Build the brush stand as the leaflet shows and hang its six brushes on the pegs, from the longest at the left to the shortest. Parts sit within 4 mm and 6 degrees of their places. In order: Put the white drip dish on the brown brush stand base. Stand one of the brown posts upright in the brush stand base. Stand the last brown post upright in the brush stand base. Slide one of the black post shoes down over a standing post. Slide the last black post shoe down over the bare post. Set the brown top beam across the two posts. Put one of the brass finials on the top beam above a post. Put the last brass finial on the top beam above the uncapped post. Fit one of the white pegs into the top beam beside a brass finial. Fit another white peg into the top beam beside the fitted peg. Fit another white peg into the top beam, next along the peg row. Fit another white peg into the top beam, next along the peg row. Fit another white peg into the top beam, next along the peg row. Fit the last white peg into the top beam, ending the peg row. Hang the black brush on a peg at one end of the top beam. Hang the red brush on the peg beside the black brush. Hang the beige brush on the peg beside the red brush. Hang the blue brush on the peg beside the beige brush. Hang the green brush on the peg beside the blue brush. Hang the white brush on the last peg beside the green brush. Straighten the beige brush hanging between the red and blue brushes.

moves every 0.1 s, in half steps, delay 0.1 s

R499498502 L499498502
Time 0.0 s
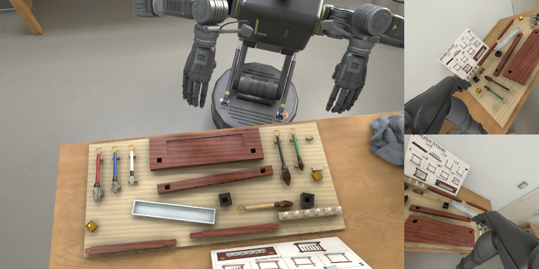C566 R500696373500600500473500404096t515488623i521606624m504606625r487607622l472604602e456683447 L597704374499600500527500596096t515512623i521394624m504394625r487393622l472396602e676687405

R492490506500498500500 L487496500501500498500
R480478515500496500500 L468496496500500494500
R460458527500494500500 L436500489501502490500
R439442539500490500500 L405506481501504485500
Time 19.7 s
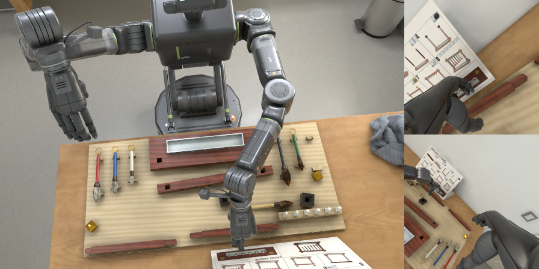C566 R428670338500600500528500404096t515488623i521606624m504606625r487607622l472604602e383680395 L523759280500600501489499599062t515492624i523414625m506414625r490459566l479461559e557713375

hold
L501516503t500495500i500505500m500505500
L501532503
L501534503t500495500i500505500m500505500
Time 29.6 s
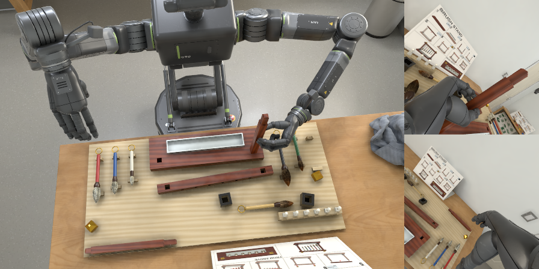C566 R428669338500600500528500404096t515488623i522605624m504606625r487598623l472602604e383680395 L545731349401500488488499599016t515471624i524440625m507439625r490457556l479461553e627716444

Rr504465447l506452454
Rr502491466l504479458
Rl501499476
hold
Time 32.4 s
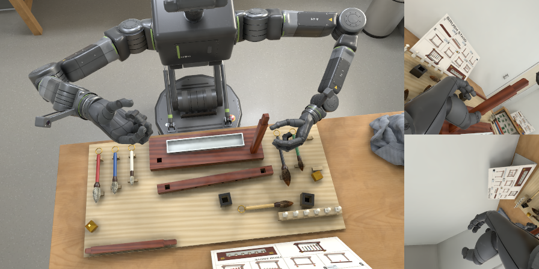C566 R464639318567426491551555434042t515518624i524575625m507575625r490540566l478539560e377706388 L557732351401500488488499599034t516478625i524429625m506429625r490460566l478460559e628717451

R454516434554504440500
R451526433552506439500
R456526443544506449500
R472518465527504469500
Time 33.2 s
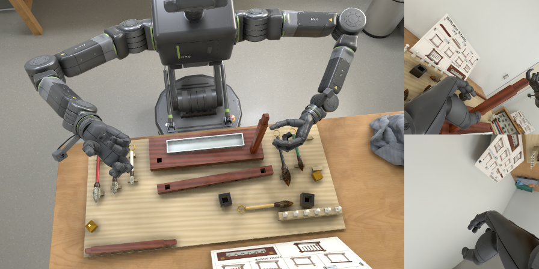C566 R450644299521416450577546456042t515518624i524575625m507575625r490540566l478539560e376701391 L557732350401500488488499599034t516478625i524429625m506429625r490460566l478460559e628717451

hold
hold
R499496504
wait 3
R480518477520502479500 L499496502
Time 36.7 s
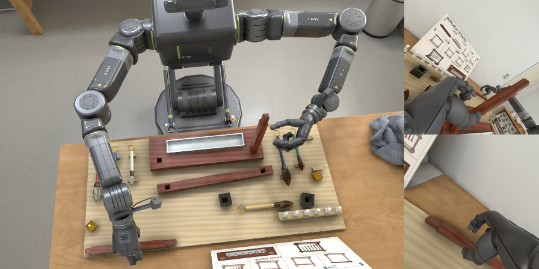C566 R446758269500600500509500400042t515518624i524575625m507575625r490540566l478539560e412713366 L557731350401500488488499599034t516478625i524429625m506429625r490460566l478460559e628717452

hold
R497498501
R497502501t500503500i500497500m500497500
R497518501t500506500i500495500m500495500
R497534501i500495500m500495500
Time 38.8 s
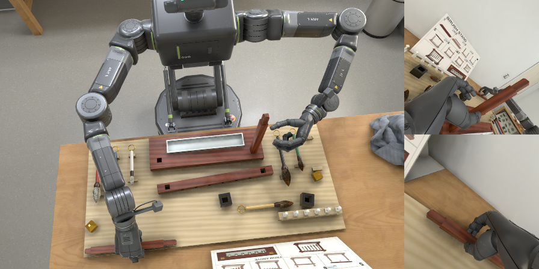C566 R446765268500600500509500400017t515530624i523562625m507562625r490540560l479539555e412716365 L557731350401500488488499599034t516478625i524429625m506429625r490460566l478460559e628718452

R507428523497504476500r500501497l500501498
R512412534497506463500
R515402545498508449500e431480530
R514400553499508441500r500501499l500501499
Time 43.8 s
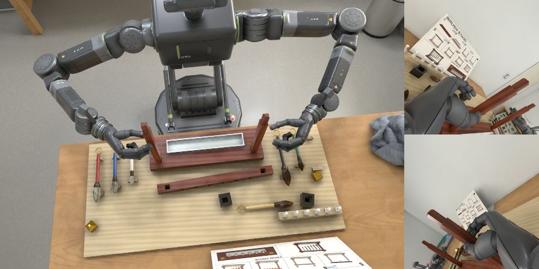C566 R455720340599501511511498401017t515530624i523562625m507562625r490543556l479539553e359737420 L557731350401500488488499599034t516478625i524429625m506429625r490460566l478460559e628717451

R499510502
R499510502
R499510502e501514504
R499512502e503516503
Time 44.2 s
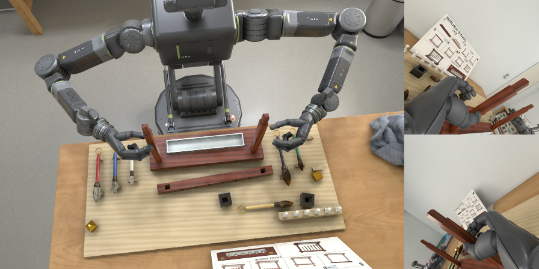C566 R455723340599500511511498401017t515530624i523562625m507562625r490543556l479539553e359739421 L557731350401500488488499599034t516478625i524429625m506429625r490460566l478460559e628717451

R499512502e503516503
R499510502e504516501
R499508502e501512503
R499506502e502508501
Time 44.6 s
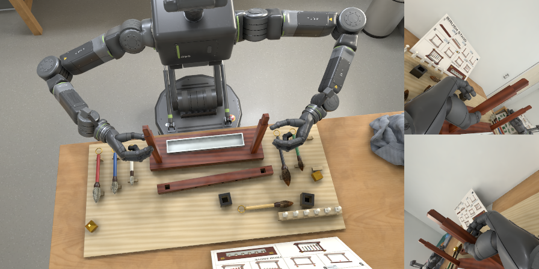C566 R455725340599500511511498401017t516530624i523562625m507562625r490543556l479539553e360742421 L557731350401500488488499599034t516478625i524429625m506429625r490460566l478460559e628717451

Re499502502
R499498502
hold
hold
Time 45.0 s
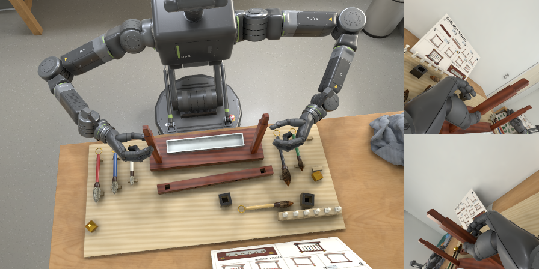C566 R455725340599500511511498401017t516530624i524562625m507562625r490543556l479539553e360742421 L557731351401500488488499599034t516478625i524429625m506429625r490460566l478460559e628717451

hold
hold
hold
R501498503t501516495i499492497m499492496l500499501 L503496492501492496500t499502500i500497500m500497500
Rt500505499i500497499m500497499 L506496481502484494500t499507500i500492500m500491500
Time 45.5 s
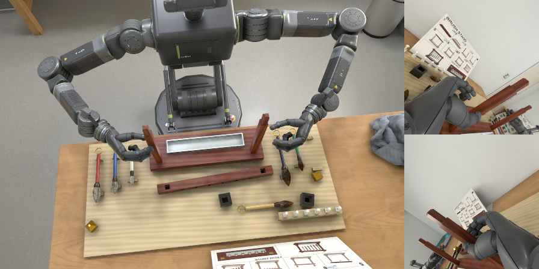C566 R455725340599500511511498401017t516530624i524562625m507562625r490543556l479539553e360742421 L557731350401501488488499599034t516478625i524429625m506429625r490460566l478460559e628717451

Rt500499500i500501500m500501500l500501500 L512496470503472491500t500512500i500487500m500487500
Rt500499500i500501500m500501500l500501500 L516498465506466487500
R497498501t500499500i500502500m500502500 L513498473506468489500
Rt500498500i500502500m500502500 L510500482505476491500
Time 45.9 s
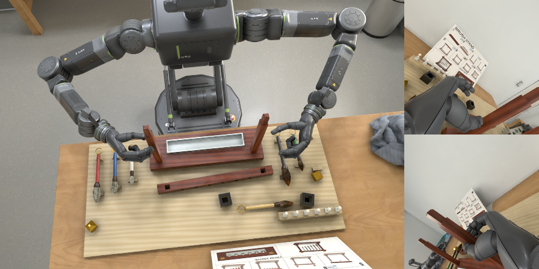C566 R456725340599501511511498401021t516528625i524564626m507563625r490543556l478539553e360742421 L560731343405508470470497595057t515489625i524417626m506417625r490460566l478460559e628717452

R497498501t500495500i500506500m500507500r500499501l501500501 L508504488504482493500t500501500
Rt499493500i500507500m500507500r500500503l501499503 L508502490504486495500
R497498503t499496500r500499504l501500504 L508504490506484496500
R493498502r500499503 L512506483509476492500e497520495
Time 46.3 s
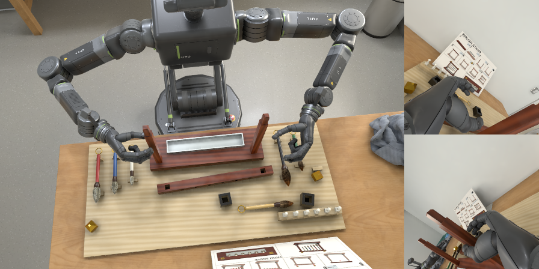C566 R455725340599500511511498401032t516523625i524570625m507570625r490542558l478539555e360742421 L561733340409513460459495591060t515491625i524416625m506416625r490460566l478460559e628719452

R487498500r500497504l500501503 L517508474510466489500e498520487
R475498498r500498504l500500502 L521514467515458486500
R464496494499500502500e499508515 L527514463518454483500
R453502484499500510500r500500502l501500501e500504506 L528520459525452481500
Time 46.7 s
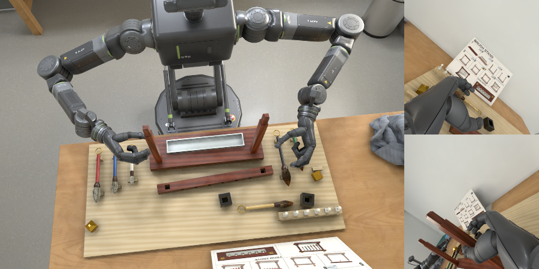C566 R452725340599501511511498401034t515522625i524571625m507571625r490540563l478539558e359742422 L566736334422524442439492579060t515491625i524416625m506416625r490460566l478460559e628722449

R449504470498500518500r500500502 L530524455528452480500
R453508451497500533500 L533528452532452479500
R461512434496502543500 L536532449535454478500
R472514419493502552500 L538536443538454475500
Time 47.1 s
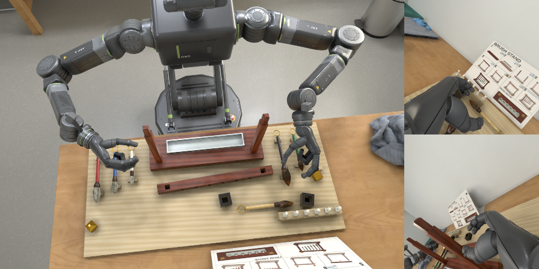C566 R443727333598516511511499401034t515522625i524571625m507571625r490540565l479539559e359741421 L573742325448545428416489554060t515491625i524416625m506416625r490460566l478460559e626723436

R483518412494502557500 L539542439540456473500e454486386
R496520406495502559500 L540546437540462473500
R504522404494502561500 L540546437538468475500
R513520403492502563500 L533538450530476478500
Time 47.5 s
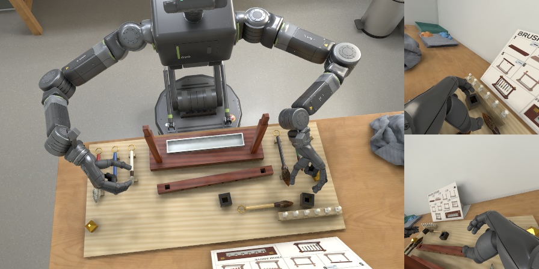C566 R439733315586551509511500401034t515522625i524571625m507571625r490540565l479539559e366739405 L582752313477570433404494527060t515491625i524416625m506416625r490460566l478460559e618721416

R518522403491500565500 L525528464522482484500
R523524400491500565500 L515514482
R527526399493502565500
R530528403491502565500
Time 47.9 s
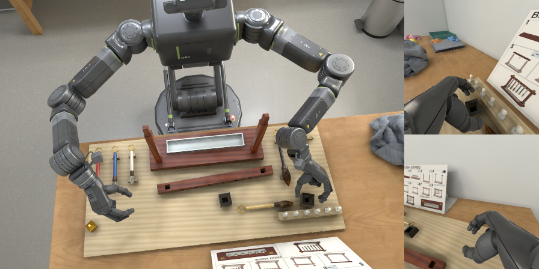C566 R441739295557582506511500401034t515522625i524571625m507571625r490540565l479539559e380734385 L586757306490580441401499516060t515491625i524416625m506416625r490460566l478460559e610721405

R530528404491502565500e610442423
R528528410492500563500
R525522420491500558500
R520518439493500546500
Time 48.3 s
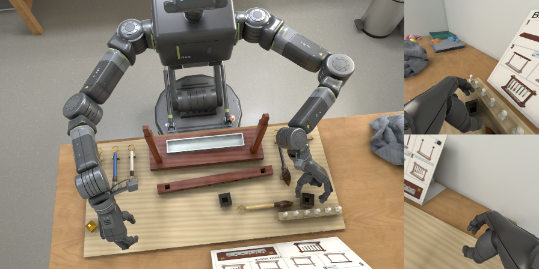C566 R444745276520598503510501401034t515522625i524571625m507571625r490540565l479539559e400723370 L586757306490580441401500516060t515491625i524416625m506416625r490460566l478460559e610721405

R514514458493500534500
R507508479496500518500
hold
hold
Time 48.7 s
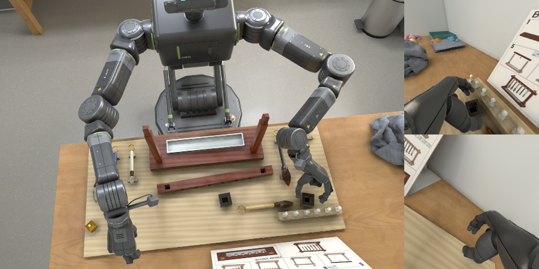C566 R446748269500600500510500400034t515522625i524571625m507571625r490540565l479539559e415718365 L586758306490580441401499516060t515491625i524416625m506416625r490460566l478460559e610721405

hold
hold
hold
L499518502501500498500t500498500i500502500m500502500
L499536502t500495500i500505500m500505500
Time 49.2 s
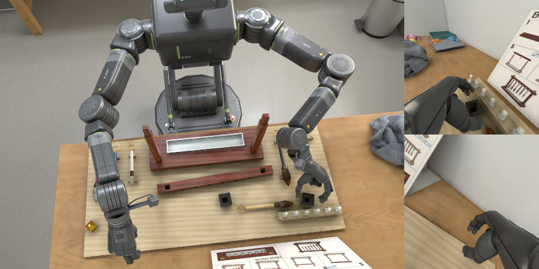C566 R446748269500600500510500400034t515522625i524571625m507571625r490540565l479539559e416718364 L586757306490580441401499516060t515491625i524416625m506416625r490460566l478460559e610721405

L499542502
L499528502t500496500i500505500m500505500
L499516502t500496500i500505500m500505500
Lt500496500i500505500m500505500
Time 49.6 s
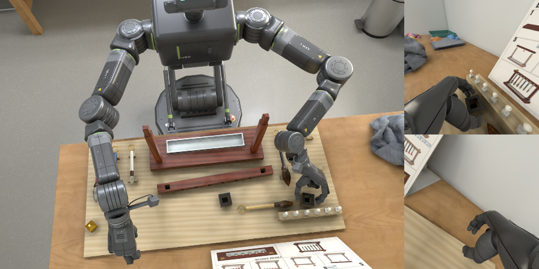C566 R446748269500600500510500400034t515522625i524571625m507571625r490540565l479539559e416718364 L587764306490580441401500516051t515486625i524421626m506421625r490460566l478460559e610724404

L499500502t500496500i500505500m500505500
Lt500496500i500506500m500505500
Lt500496500i500506500m500505500
Lt499495500i500506500m500505500
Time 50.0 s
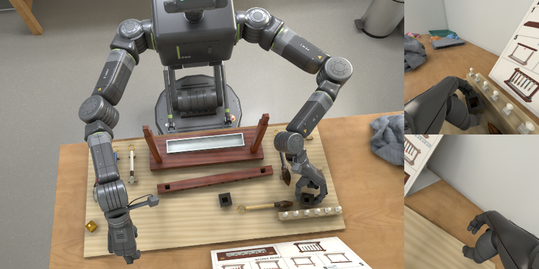C566 R446748269500600500510500400034t515522625i524571625m507571625r490540565l479539559e416718364 L587766306490580441401500516040t516482625i524427626m506427625r490460566l478460559e610724404

Lt500499500i500501500m501500500
Lt500491498i499504499m500503499r500500499
Lt501483496i499508498m500507497r500500497l501500498
L499494502t502477494i498511497m499510496
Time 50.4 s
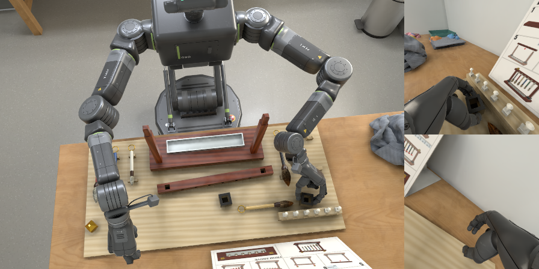C566 R446748269500600500510500400034t515522625i524571625m507571625r490540565l479539559e416718364 L587765307490580441401500516037t515481625i524429626m507429625r490460566l478460559e610724404

L499486502r500500497l501499497e499490497
L497466508500502500500t502478495i499513497m500511497r500500497e502482501
L493444515502508501500m500511497r500500497l500500498e508474509
L487418525504518501500r500500497l500500498e515468520
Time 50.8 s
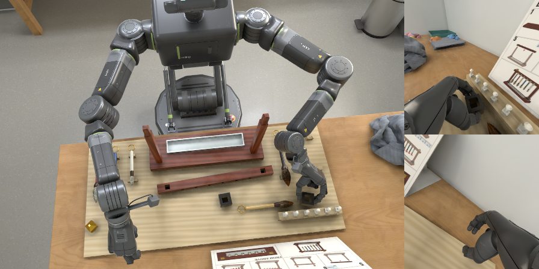C566 R446748269500600500510500401034t515522625i524571625m507571625r490540565l479539559e416718364 L586763307490580441401500517035t515479624i523430625m506429625r490460562l479460556e610723405

L481394538506528502500e523460533
L473378548506536502500i498512497r500499497l500499498e528456543
L468372553508540503500e524456542
L461372554508544503500e519458538
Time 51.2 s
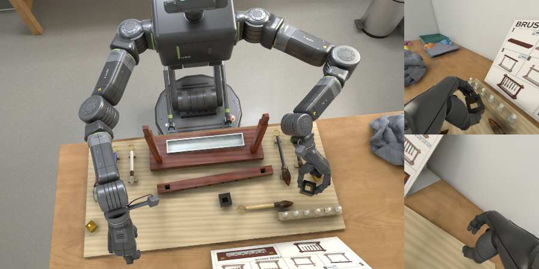C566 R446748269500600500510500400034t515522625i524571625m507571625r490540565l479539559e416718364 L583745313480582446405498532034t515480624i524430625m506430625r490460560l479460554e615715411

L458372556507546504500r500499498l500499498e511462529
L454374556507548504500e507462523
L450376555504548506500e503462518
L446380556503550505500r499499499l500500499
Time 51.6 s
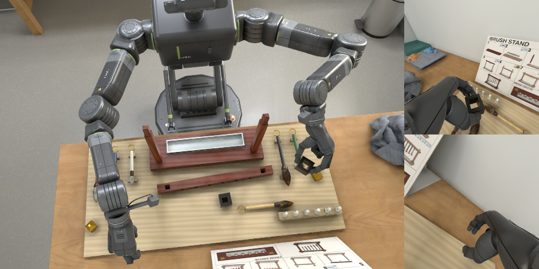C566 R446748269500600500510500400034t515522625i524571625m507571625r490540565l479539559e416718364 L575721324464583458419494559034t515480624i524430625m506430625r490459557l478458552e618708418

L443382557501552504500
L436390559498556506500
L429400561496558505500
L425418561492560504500
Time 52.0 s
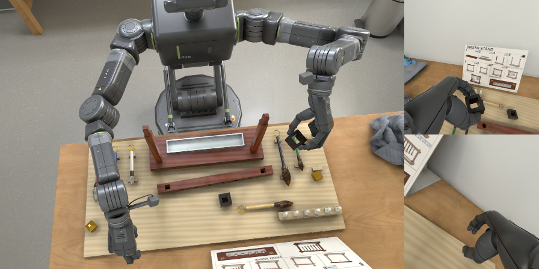C566 R446748269500600500510500400034t515522625i524571625m507571625r490540565l479539559e416718364 L563699335450582474444492582034t515480624i524430625m506430625r490458556l478458551e617701419

L424442557489558503500e493486496
L432470547489550501500e499500497
L446490535489540501500
L465502522494526500500
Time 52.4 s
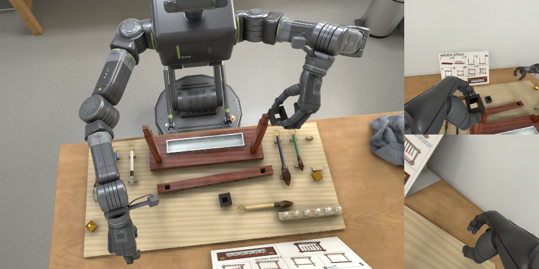C566 R446748269500600500510500400034t515522625i524571625m507571625r490540565l479539559e416718364 L549687347441580489479497598034t515480624i524430625m506430625r490458556l478458551e616698418

hold
hold
hold
hold
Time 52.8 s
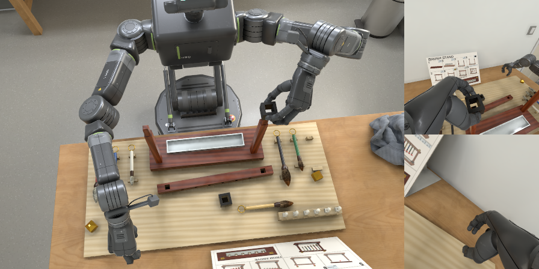C566 R446748269500600500510500400034t515522625i524571625m507571625r490540565l479539559e416718364 L545687350441580494490500599034t515480624i524430625m506430625r490458556l478458551e616700418

Lt503477494r500499500l501501502
hold
hold
Ll501502501
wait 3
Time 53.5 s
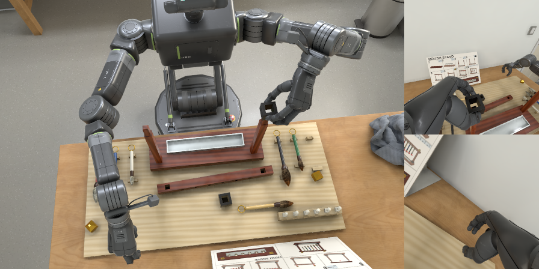C566 R446748269500600500510500400034t515522625i524571625m507571625r490540565l479539559e416718364 L545688349440580494490500599034t516480624i524430625m506430625r490457557l479461553e616700418

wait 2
L496502501497500501500
L496508501497498503500
L496516501
L499520502
L499526502497500501500
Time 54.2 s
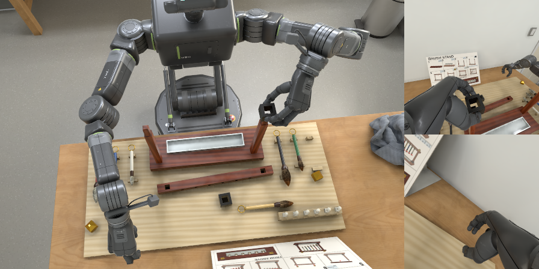C566 R446748269500600500510500400034t515522625i524571625m507571625r490540565l479539559e416718364 L544689349439579493489501599034t516480624i524430625m506430625r490457557l479461553e617701418

L501532504495500503500
L502534507491500508500
L505532510488500511500
L505526510485500512500
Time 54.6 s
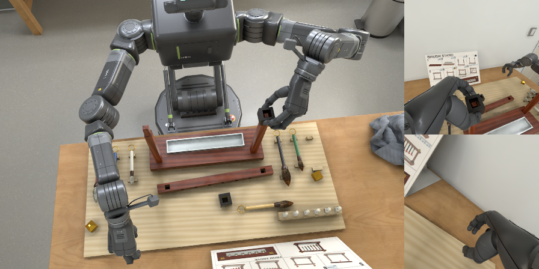C566 R446748269500600500510500400034t515522625i524571625m507571625r490540565l479539559e416718364 L544695349438578490489504599034t516480624i524430625m506430625r490457557l479461553e619706422

L504520508485500512500
L502514507485500512500
L502510507486500510500
L497506501500500500500
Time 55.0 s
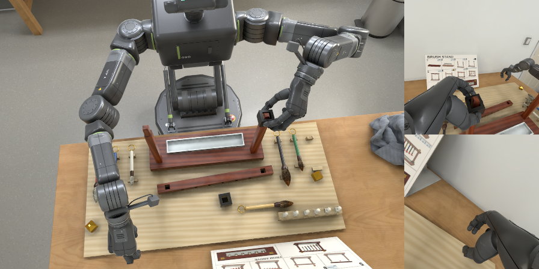C566 R446748269500600500510500400034t515522625i524571625m507571625r490540565l479539559e416718364 L545700350432571483488512599034t516480624i524430625m506430625r490457557l479461553e623711429

L495502496514500490500
L490500492520502484500
L490502492518500485500
L492500497512500489500
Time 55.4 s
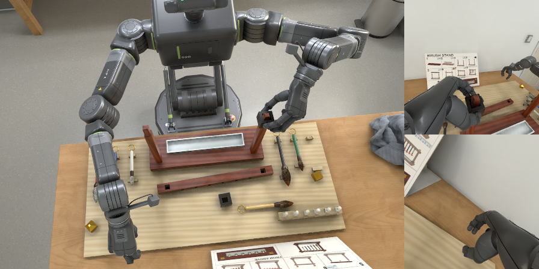C566 R446748269500600500510500400034t515522625i524571625m507571625r490540565l479539559e416718364 L545701350434574487489508599034t516480624i524430625m506430625r490457557l479461553e622710426

L497498501
hold
hold
hold
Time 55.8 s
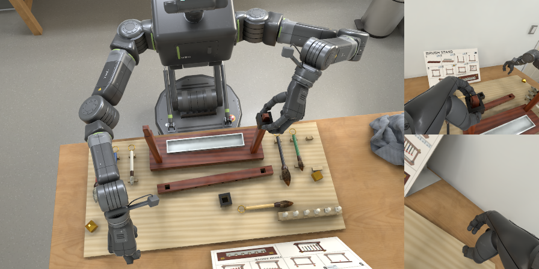C566 R446748269500600500510500400034t515522625i524571625m507571625r490540565l479539559e416718364 L544702349438578491489503599034t516480624i524430625m506430625r490457557l479461553e621709423

L497512501
L497528501
L499554502e510516520
L499570502
